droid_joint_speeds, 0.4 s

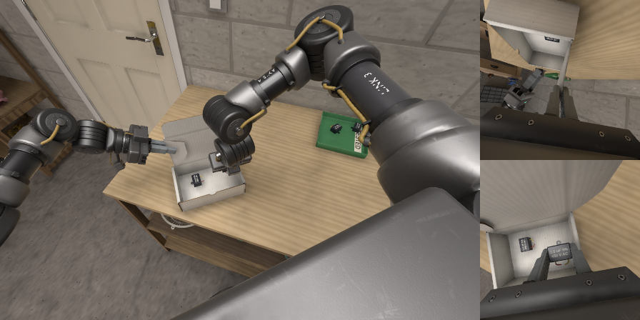R joints 93 18 -117 118 -72 -33 15, 504 -159 104, 42 -4 -91, -9 -100 0, 39. L joints 65 14 -60 57 -68 22 25, 598 -15 155, -13 -86 -49, 99 -15 1, 5. Torso joints 778. Base. Head -24 53. Camera 117 -31 666, 55 -25 -80, -41 -91 0

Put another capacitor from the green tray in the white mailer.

[-0.04, -0.59, -0.10, -0.33, 0.04, 0.11, 0.30, 0.72, 0.01, 0.00, 0.00, 0.00, 0.00, 0.00, 0.01, 1.00, -0.005, 0.000, 0.000, 0.000, 0.00, 0.00]
